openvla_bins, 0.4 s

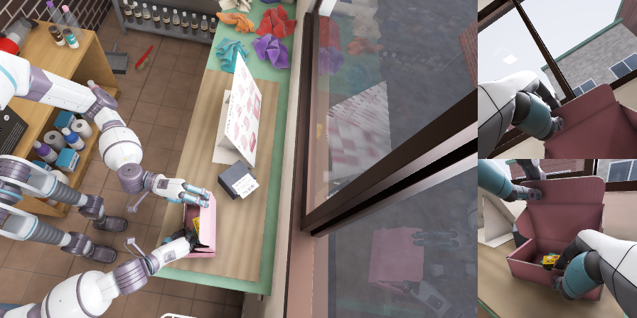R -214 282 1035, 1 -18 98, 99 -10 -3, 0, tips 24 53 150, 30 72 154, 6 70 154. L -125 148 927, 78 42 46, -59 27 76, 0, tips 22 -53 151, 31 -72 155, 6 -69 153. Base. Camera 1949, 11 -43 -90

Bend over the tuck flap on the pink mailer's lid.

131 127 125 127 134 138 0 129 120 132 128 138 132 128 130 129 129 135 143 116 177 101 0 128 126 128 128 128 129 128 128 128 128 128 128
